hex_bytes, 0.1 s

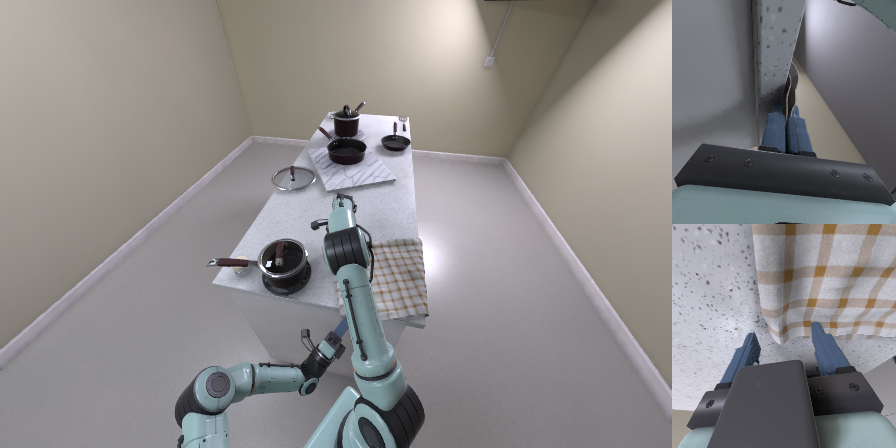R -12 695 572, -17 98 -7, 39 0 -92, 68. L 43 729 314, 62 -42 67, -10 -88 -46, 7. Camera 1623, 0 69 72, 100 0 0

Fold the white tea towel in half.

800800800800800800461800800800800800800F0F
